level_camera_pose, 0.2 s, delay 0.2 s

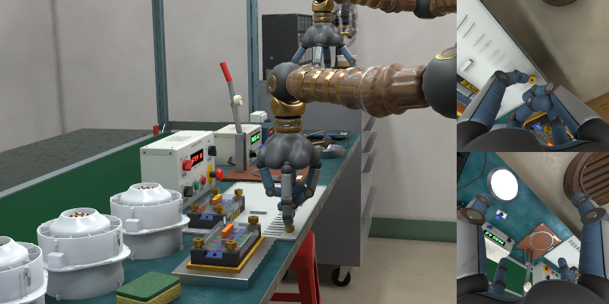R 295 151 1984, 0 100 0, -32 0 -95, 195, tips 0 -110 179, 109 0 179, 0 109 179, -109 0 179. L 120 381 1288, 0 100 0, 99 0 -17, 0, tips 0 -16 154, 25 0 179, 0 24 112, -25 0 179. Base. Camera 426, -1 18 98, 100 3 0
R574538746500600500468500405195t500500500i500500500m500500500r500500500 L530595572500600500599500483000t500500500i500500500m500500500r500500500 B500500500

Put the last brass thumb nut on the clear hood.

L530599573500600500599500484000t500498496m500502501r500500501
